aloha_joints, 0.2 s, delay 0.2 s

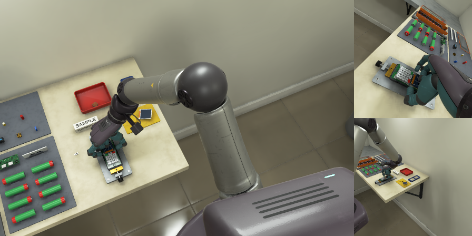R joints 0 39 7 99 -135 -50 78, 481 163 21, -19 2 -98, 19 98 -1, 27, tips 17 18 107, 16 77 108, 7 43 71, -10 41 62, -22 40 56. Torso joints 647. Base. Camera -17 304 1089, 39 -31 -87, -58 -81 3
[-0.003, 0.683, 0.122, 1.733, -2.350, -0.876, 1.353, 0.28, 0.017, 0.018, 0.107, 0.016, 0.077, 0.108, 0.007, 0.043, 0.071, -0.010, 0.041, 0.062, -0.022, 0.040, 0.056, 0.647, 0.000, 0.000, 0.000]

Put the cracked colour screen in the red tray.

[0.011, 0.667, 0.136, 1.717, -2.375, -0.892, 1.382, 0.27, 0.017, 0.018, 0.107, 0.016, 0.076, 0.107, 0.007, 0.043, 0.074, -0.010, 0.040, 0.066, -0.021, 0.040, 0.059, 0.647, 0.000, 0.000, 0.000]
